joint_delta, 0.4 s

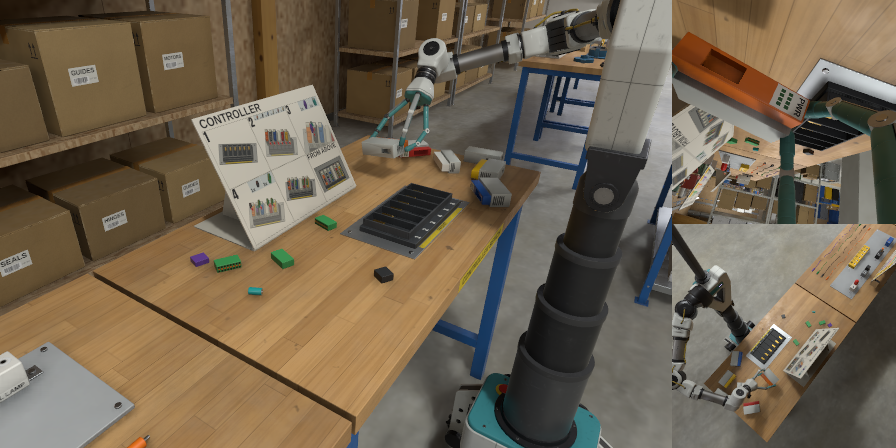R joints 65 61 -85 82 -54 64 13, 527 -189 971, -4 68 -73, -98 11 16, 85, tips 0 -107 195, 16 13 199, -15 12 200. Torso joints 461. Base. Camera -15 967 1398, 48 -74 -48, -83 -55 2

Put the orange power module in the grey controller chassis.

R562499452598495443895485t500529510i493477494m505478494 T499 B500500500
